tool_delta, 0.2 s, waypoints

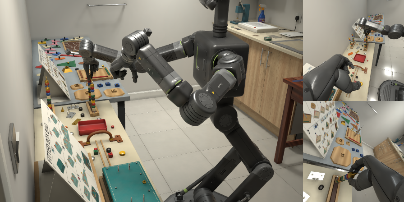R -346 643 1772, 0 100 0, 1 0 100, 14, tips 15 31 124, 24 61 125, 6 61 124, -10 43 56, -22 42 51. L -88 452 1235, 23 92 32, 84 -2 -54, 29, tips 15 -16 124, 15 -78 125, 6 -44 74, -10 -41 66, -22 -39 59. Base. Camera 826, 0 41 91, 100 -1 0

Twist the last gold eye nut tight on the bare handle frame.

R500500500500500520486t502509497i499494498m501497499r500501500l500500500 L500500500500500500501t500500500i500500500m500500500r500500500l500500500 B500500500
